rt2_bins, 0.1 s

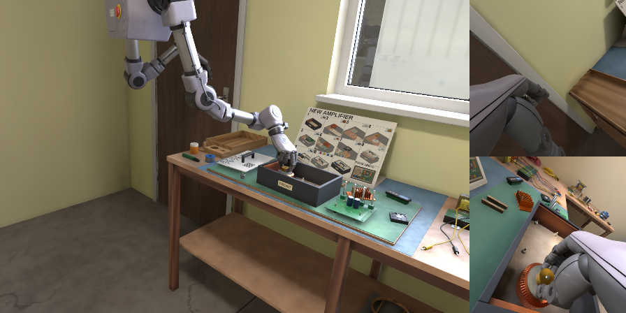R 462 -385 74, 1 0 -100, 3 -100 0, 23, tips 14 27 124, 22 65 125, 5 65 125, -12 43 56, -28 39 51. L 440 320 353, 0 0 -100, -100 0 0, 96, tips 15 12 123, 26 -105 124, 5 -106 125, -16 -106 122, -40 -102 103. Base. Camera -432 -1283 536, 55 77 -32, 83 -56 7

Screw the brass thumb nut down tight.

0 128 128 128 128 128 123 235 128 128 128 128 128 128 128 128 128 128 128 128 128 128 128 128 128 128 128 128 128 0 128 128 128 128 128 128 128 128 128 128 128 128 128 128 128 128 128 128
